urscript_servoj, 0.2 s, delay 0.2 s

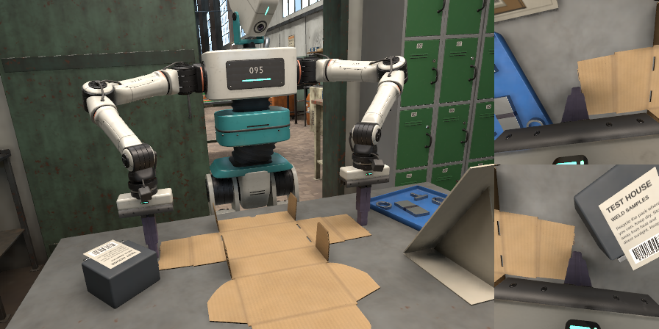R joints 81 59 -108 86 -93 64 -150, 469 -383 12, 0 0 -100, -3 -100 0, 0. L joints 88 35 -119 88 -90 60 -129, 484 211 12, 0 0 -100, -3 -100 0, 0. Torso joints 393. Base. Camera 1277 -293 460, -94 20 -28, 23 97 -6
servoj([1.4142, 1.0245, -1.8897, 1.5023, -1.6253, 1.1121, -2.6132]) # right
rq_move(255) # right
servoj([1.5428, 0.6173, -2.0775, 1.5338, -1.5717, 1.0497, -2.2458]) # left
rq_move(255) # left
set_torso([0.393])
set_base([0.000, 0.000, 0.0000])

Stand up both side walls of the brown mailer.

servoj([1.4113, 1.0144, -1.8893, 1.5106, -1.6330, 1.1104, -2.5915]) # right
rq_move(254) # right
servoj([1.5382, 0.6020, -2.0745, 1.5270, -1.5716, 1.0489, -2.2362]) # left
set_base([0.000, 0.000, -0.0003])
